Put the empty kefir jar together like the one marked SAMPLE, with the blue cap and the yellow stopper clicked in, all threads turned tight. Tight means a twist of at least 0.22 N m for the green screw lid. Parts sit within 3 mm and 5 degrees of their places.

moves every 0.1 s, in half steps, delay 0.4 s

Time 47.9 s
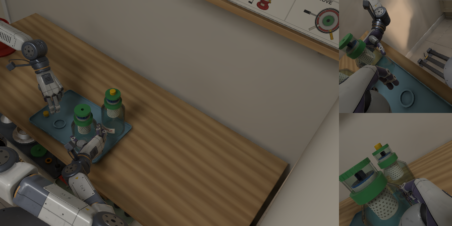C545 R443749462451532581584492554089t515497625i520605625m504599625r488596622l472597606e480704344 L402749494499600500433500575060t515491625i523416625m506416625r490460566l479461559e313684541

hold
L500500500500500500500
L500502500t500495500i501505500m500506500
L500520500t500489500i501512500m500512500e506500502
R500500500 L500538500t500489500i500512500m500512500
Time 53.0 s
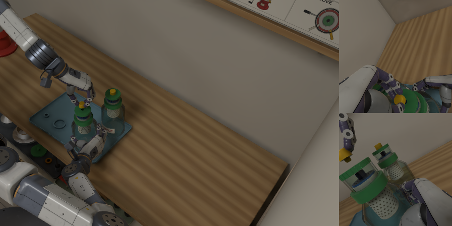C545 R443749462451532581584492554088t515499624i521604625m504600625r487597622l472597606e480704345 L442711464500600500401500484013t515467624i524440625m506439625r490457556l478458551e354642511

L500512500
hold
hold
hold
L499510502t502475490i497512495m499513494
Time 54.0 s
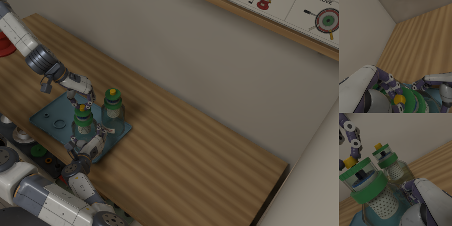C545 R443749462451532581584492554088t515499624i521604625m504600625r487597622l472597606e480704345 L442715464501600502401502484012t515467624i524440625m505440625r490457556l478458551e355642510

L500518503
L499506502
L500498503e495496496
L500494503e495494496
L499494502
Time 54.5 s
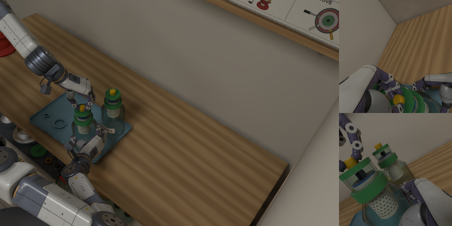C545 R443749462451532581584492554089t515499625i521606624m504600626r487597622l472597606e480704345 L443716464502600502401503484012t515468623i523441625m505440624r490457556l478458551e356642510

Rm500487500r501495501
R500500500
hold
Rt499521500i500493502m500490500r500497500 Lt502479493i499510497m500510496
Rt500507501i500498501m500497500r500499500 L500498500t501493498i500503499m500503499
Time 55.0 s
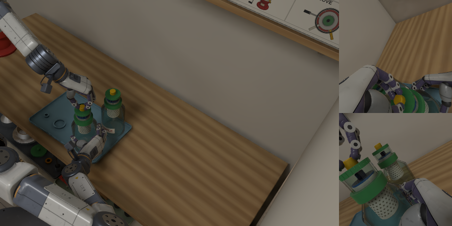C545 R443749463451532581584492554089t515499625i521605624m504600626r487597622l472597606e480704345 L442715465501600502401501484012t515467624i523440625m505440625r490457556l478458551e355642509

R500498500t500499500i500501499m500501500r500501500l500501500 L500500500t500501500i500499500m500499500
Rt500497500i500503499m500503500r500504500l500503499 L500500500t500503500i499497500m500497500
R501496496t500496500m500505500l500504498 L500494500t500505500i500495500m500495500
R510494480t500492499i500501500m500505500r500507500l500506497 L499472502t500517500i500485500m500484500r500502504l500502504
R521492463r500507500 L495448504t500522500i500478500m501479500r500501504l500501503
R534486443i500498501l500503498 L483430515t500517500i500482500r500502507l501502506
R542480429l500502499e417482395 L470422532t500508500l500500503e444486517
R542478429 L459428547r500500504l500500503e432492526
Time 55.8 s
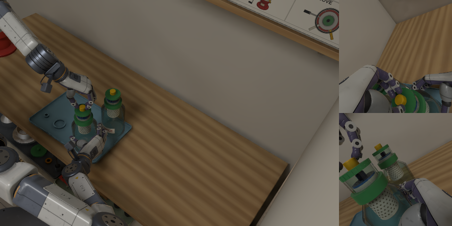C545 R444749462451532581584492554096t515494624i521608623m504604626r487600622l472600605e480704344 L443714465501600502401501484021t515472624i524436625m505436625r490457556l478458551e355641509

R538478438 L454440553r500500502l500500502e432500529
R528480454e433492446 L460460545r500500502e445506526
R520488467e458488470 L474474530e462504516
R512496481e480490487 L488486516r500500502l500500501
Re494498495
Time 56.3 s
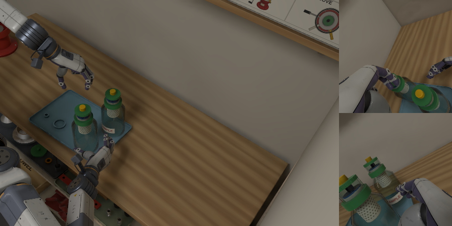C545 R453744446451532581584492554096t515488623i521606624m504606626r487607622l472604602e463700321 L436696472501600502401502484060t515491624i524416625m506416625r490459564l478460557e344639513

hold
Ll501501501
R499498502
hold
hold
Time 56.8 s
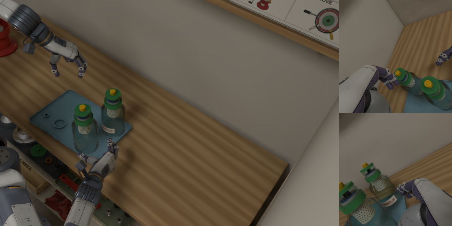C545 R457742440451532581584492554096t515488623i521606624m504606626r487607622l472604602e452698313 L431691478501600502401501484060t515491624i524416625m506416625r490459566l478460559e335640517

hold
hold
hold
hold
hold
hold
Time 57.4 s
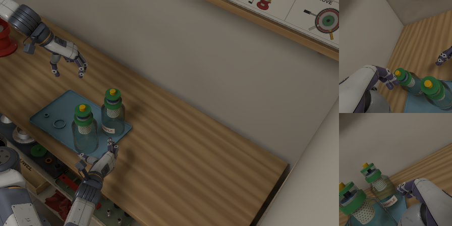C545 R457742440451532581584492554096t515488623i521606624m504606626r487607622l472604602e452699313 L431691478501600502401501484060t515491624i524416625m506416625r490459566l479461560e335640517

hold
hold
hold
hold
hold
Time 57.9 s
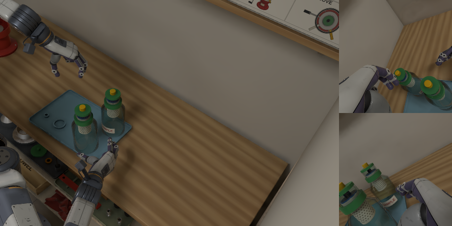C545 R457742440451532581584492554096t515488623i521606624m504606626r487607622l472604602e452699313 L431691478501600502401501484060t515491624i524416625m506416625r490459566l479461560e335640517

done
